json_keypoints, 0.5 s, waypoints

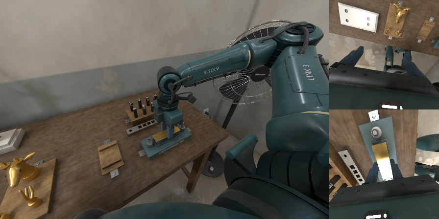R 350 -203 860, -1 1 -100, -100 0 1, 33. L 309 280 1091, 0 0 -100, 0 -100 0, 110. Base. Head -31 38. Camera 104 -45 1196, 68 -41 -62, -51 -86 0
{"right": {"points": [351.1, -204.7, 979.6, 377.0, -203.3, 859.5, 323.9, -203.5, 859.8]}, "left": {"points": [309.0, 279.9, 1210.5, 309.0, 214.8, 1090.6, 308.8, 344.8, 1090.5]}, "base": [0.0, 0.0, 0.000], "head": [-0.540, 0.663]}

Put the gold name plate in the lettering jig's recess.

{"right": {"points": [351.4, -206.2, 971.0, 360.9, -204.8, 850.9, 340.9, -204.9, 851.0]}, "left": {"points": [308.6, 280.0, 1210.9, 308.6, 214.9, 1091.0, 308.5, 344.9, 1090.9]}, "base": [0.0, -0.1, 0.000], "head": [-0.532, 0.660]}
